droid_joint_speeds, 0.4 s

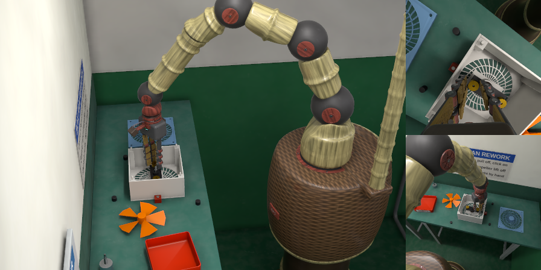R joints 36 25 35 86 0 34 123, 500 -335 60, 0 1 -100, -36 93 1, 29. Torso joints 250. Base. Camera 962 1227 1344, -31 -75 -59, -92 38 0

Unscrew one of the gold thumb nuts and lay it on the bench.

[0.00, -0.01, 0.01, 0.00, -0.01, -0.02, 1.09, 0.87, 0.000, 0.000, 0.000, 0.000]
